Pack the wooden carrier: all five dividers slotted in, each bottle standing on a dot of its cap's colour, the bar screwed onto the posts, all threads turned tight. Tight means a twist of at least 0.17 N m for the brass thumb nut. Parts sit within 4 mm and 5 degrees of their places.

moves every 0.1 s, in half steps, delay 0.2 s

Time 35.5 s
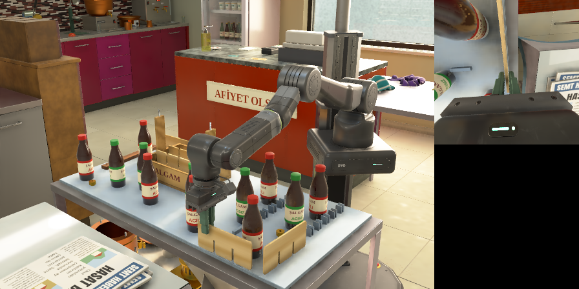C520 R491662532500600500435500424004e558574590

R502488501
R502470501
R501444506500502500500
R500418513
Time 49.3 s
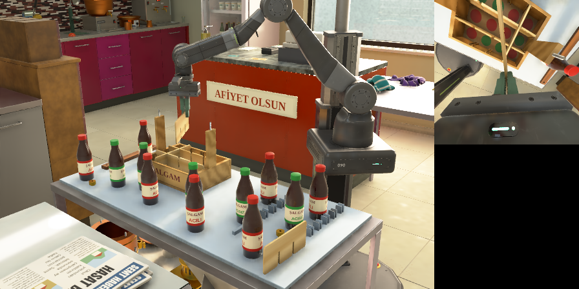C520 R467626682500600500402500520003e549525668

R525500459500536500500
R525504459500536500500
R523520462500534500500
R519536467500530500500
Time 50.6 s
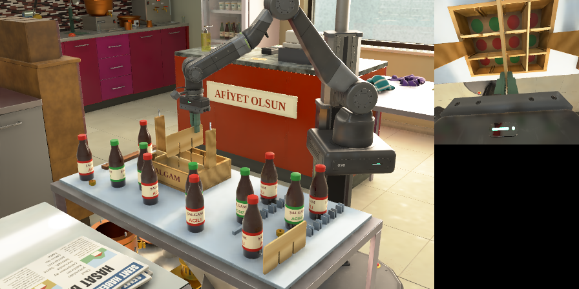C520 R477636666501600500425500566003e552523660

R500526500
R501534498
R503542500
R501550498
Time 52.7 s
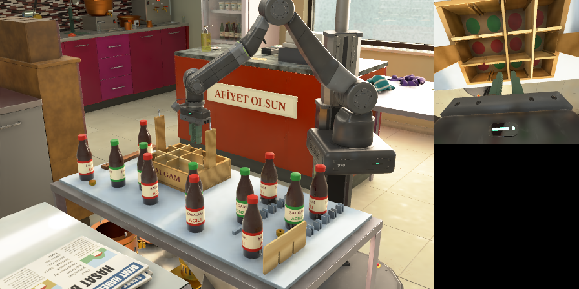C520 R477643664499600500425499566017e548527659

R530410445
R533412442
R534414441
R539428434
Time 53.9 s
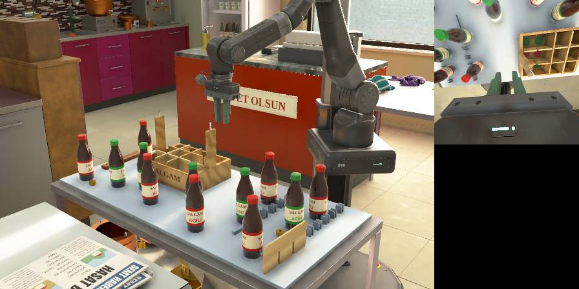C520 R503613618500600500426500567023e579509645

R553526408
R553526408
R552524409
R552526409
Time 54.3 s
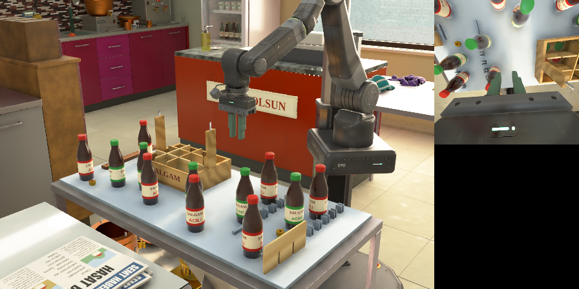C520 R514619597500600500426500567023e582510636

R553526408
R553526408500502500500
R552526409
R551528411
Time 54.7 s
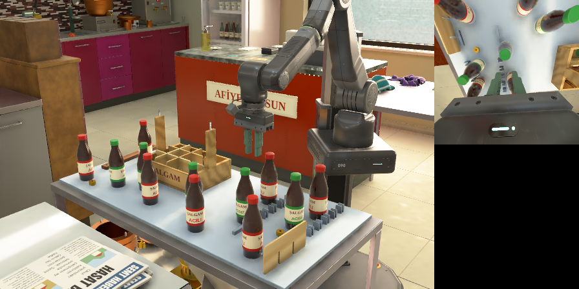C520 R525625576500600500426499567023e585513625

R551530411
R551530411
R553530412
R553532412
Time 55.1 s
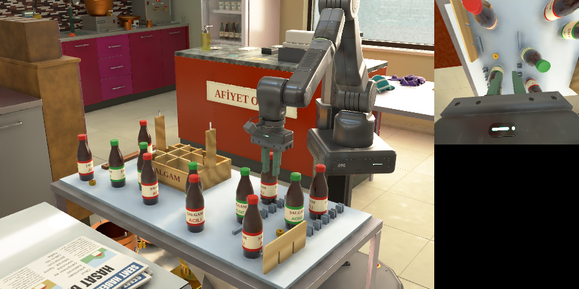C520 R536632556500600501426499568023e588519613

R551536414
R543546425498502499500
R534556441
R521552465
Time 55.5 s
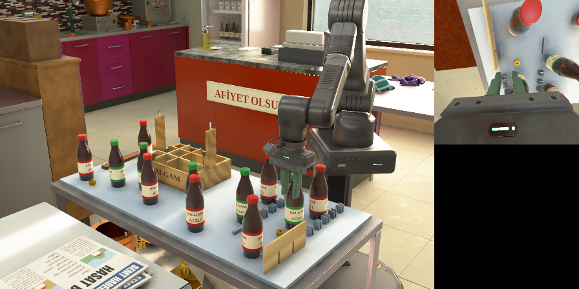C520 R547640536500600501427499568023e592528600

R511542486
R504522498
hold
R503498502
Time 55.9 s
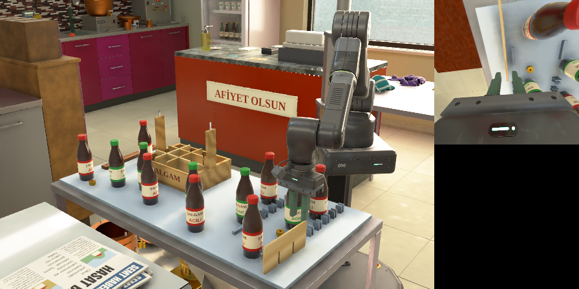C520 R551651529500600501427500568023e592537592

hold
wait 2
R502498504
R501498506
hold
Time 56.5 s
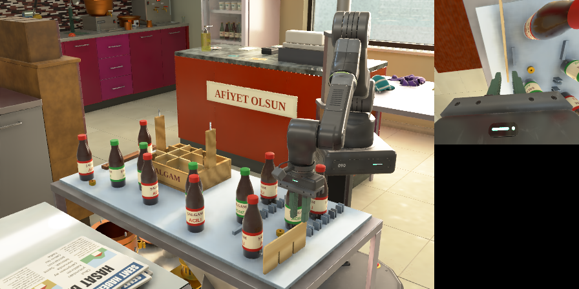C520 R551651529500600500427500568023e592537591

hold
hold
R502510501
R502522501
R502532501499498502500
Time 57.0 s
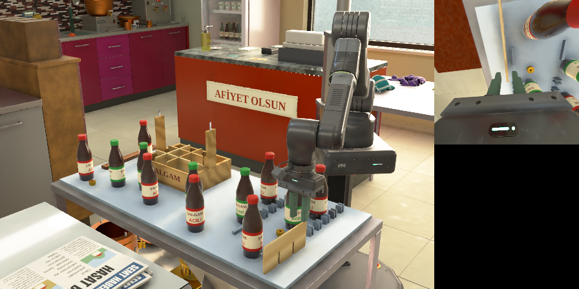C520 R551651530500600500427500568023e592537591

R502534501
R502532504
R502526504
R502514501
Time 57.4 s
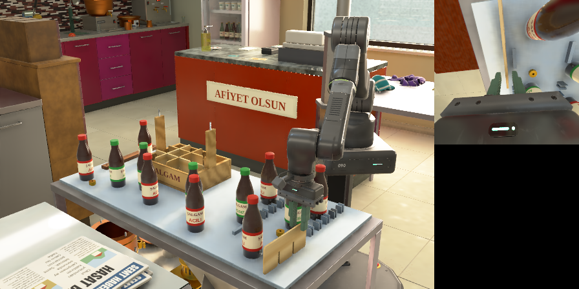C520 R551659530500600500426500568023e592540589

hold
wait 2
R502498501500500500476
hold
hold
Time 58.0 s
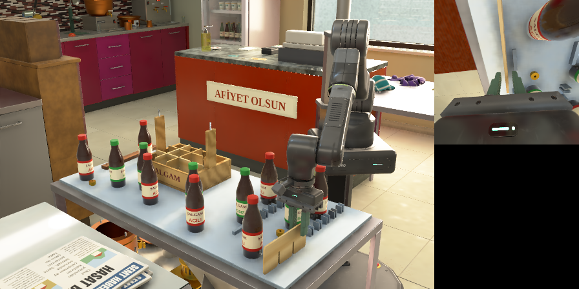C520 R551662530500600500426500568023e591542588

hold
hold
hold
R502488504
R502470504
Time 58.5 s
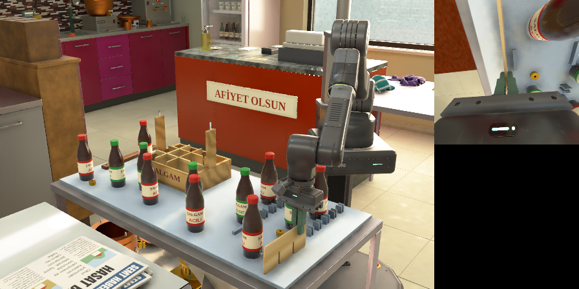C520 R551662530500600500426500568003e591542588

R498446506
R497420510
R495404516
R491398523
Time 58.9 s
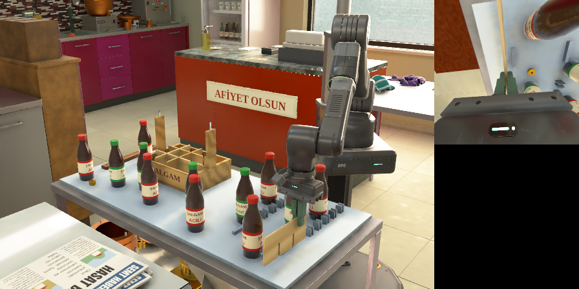C520 R551654530500600500426500568003e592539590

R488396526
R489396529
R487398530
R486398532
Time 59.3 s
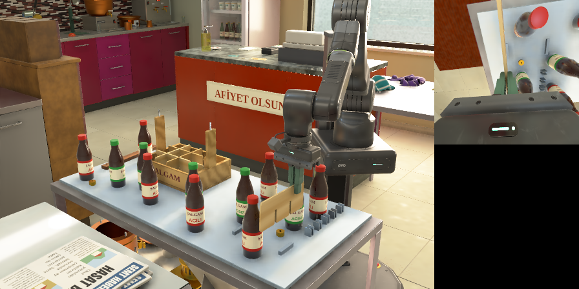C520 R548631535500600500427500568003e594527600

R481408543
R475426561
R466448577
R459466589
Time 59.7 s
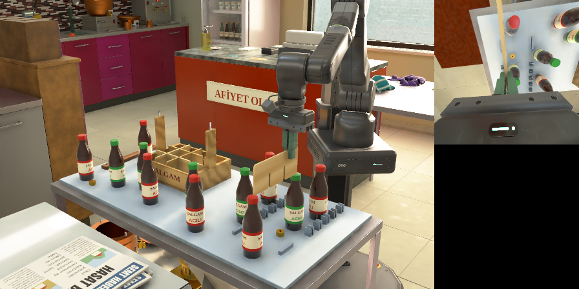C520 R544611543500600500426500568003e595518611

R455478594
R454482596
R454484596
R456482597
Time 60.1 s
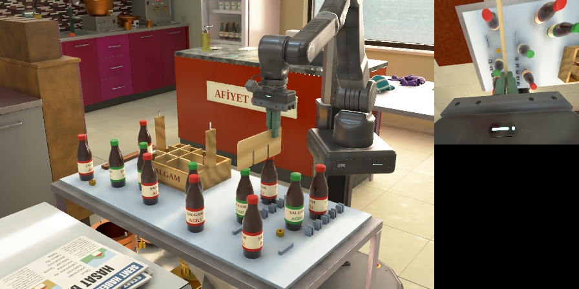C520 R535604562500600500426500568003e594511624

R457482595500498500500
R457482595
R454484596
R454482596
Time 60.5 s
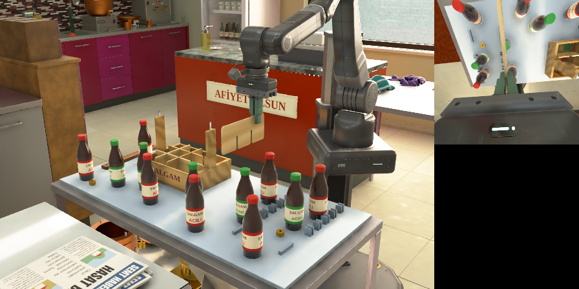C520 R525601583500600499426501567003e593507635

R454482596
R455482594
R455484594
R455484594
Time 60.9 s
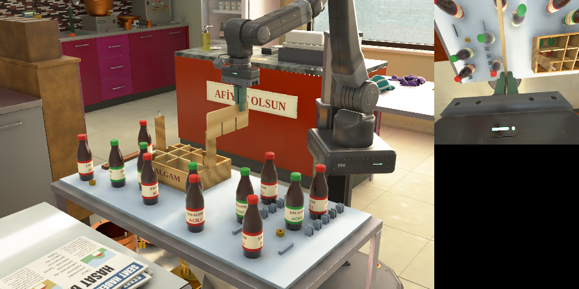C520 R514597604500600499426501567003e591504644

R455482594
R455482594502498501500
R455486594
R457492592
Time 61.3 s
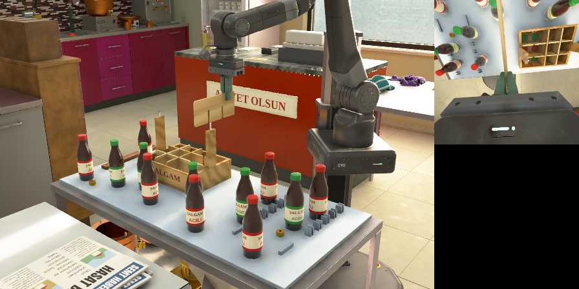C520 R504594625500600499426501567003e588504651

R462508581
R470532565
R477562548
R485584534
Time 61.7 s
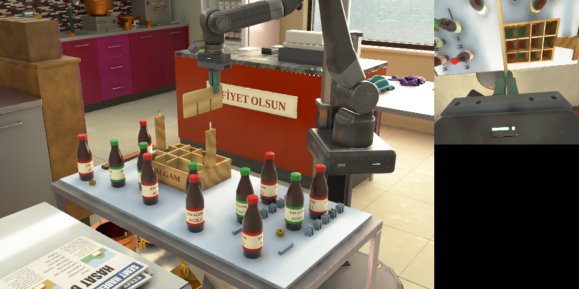C520 R494594644500600499425500566003e582505656

R488598526
R489600524
R491598523
R492594521
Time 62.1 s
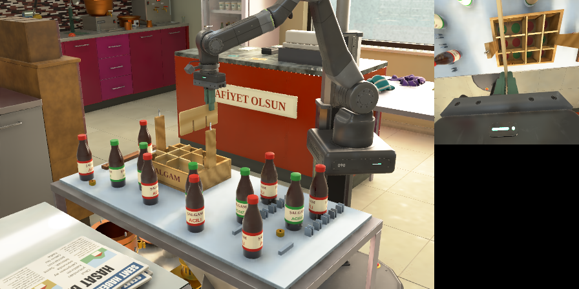C520 R491614652500600500425500566003e573509657

R493580517
R497558510
R499532504
R500512503
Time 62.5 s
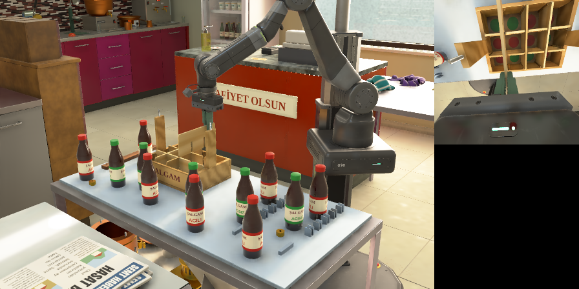C520 R488633656500600500425500566003e562516656

hold
R503498500
hold
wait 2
R502498497
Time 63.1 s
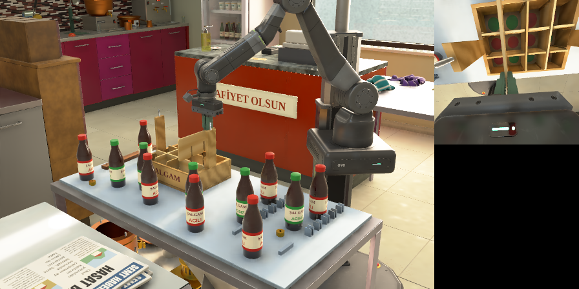C520 R488636656500600500425500566003e560518656

hold
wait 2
R503510500
R501520498499498502500
R500526500
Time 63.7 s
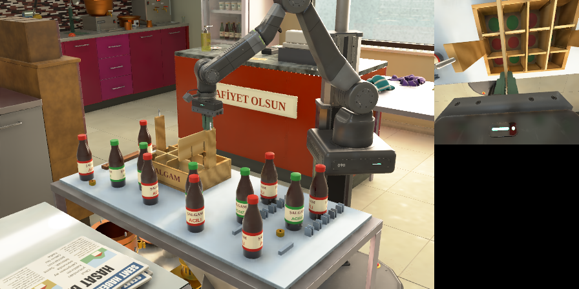C520 R488636656500600500425500566003e560518656

R502528501
R503534500500500500500
R501540498
R501550498
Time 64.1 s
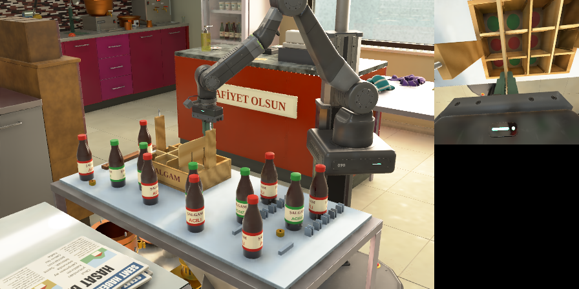C520 R488642656500600499425500566003e557520655

R501556498
R501552498
R503542500
R503530500
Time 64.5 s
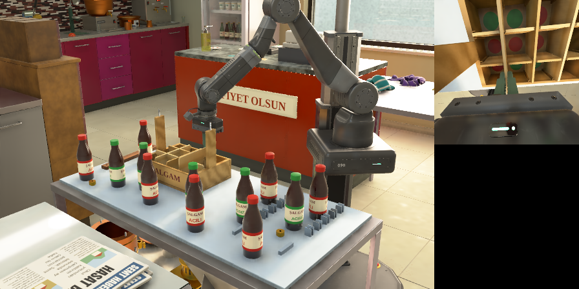C520 R488654656500600500425500566003e551525654

R503520500500500500514
R500510500
R500502500
hold
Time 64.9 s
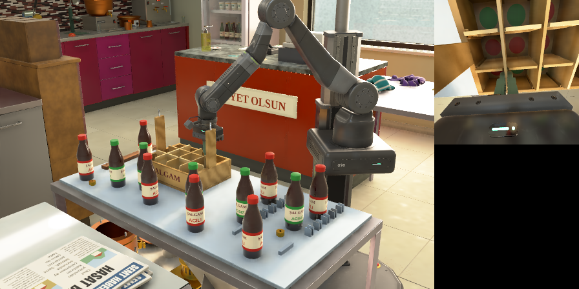C520 R488660656500600500425500566003e547529653

hold
R503498500
hold
hold
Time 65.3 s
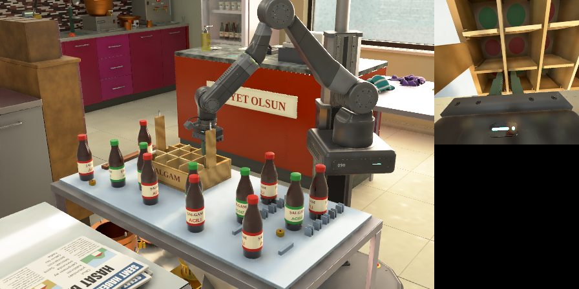C520 R488660656500600500425500566017e547529653

R501480498
R501458498
R502430497
R502410491
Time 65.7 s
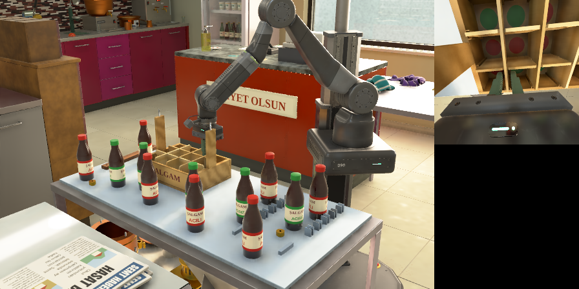C520 R488657655500600499425500566017e547529653

R500398483500502500500
R498396476500502500527
R497396473500502500500
R499396472
